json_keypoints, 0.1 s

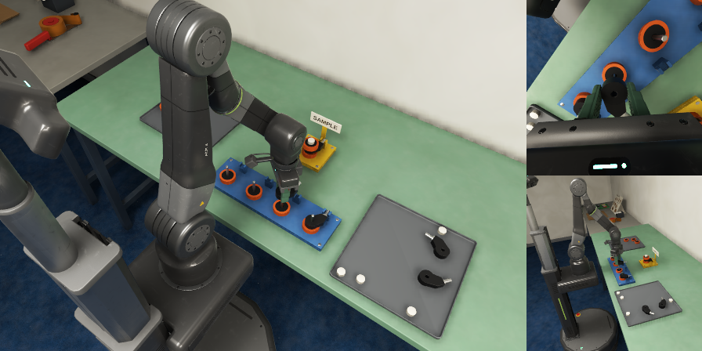R 342 -100 103, 0 0 -100, 66 75 0, 37. Base. Camera -233 -420 982, 52 35 -78, 57 -82 1
{"arm": {"points": [341.2, -100.2, 223.4, 322.7, -121.1, 103.3, 360.4, -78.7, 103.5]}, "base": [0.0, 0.0, 0.000]}

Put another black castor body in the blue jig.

{"arm": {"points": [341.5, -100.3, 223.1, 327.4, -116.4, 103.1, 356.3, -83.7, 103.2]}, "base": [0.0, 0.2, 0.000]}
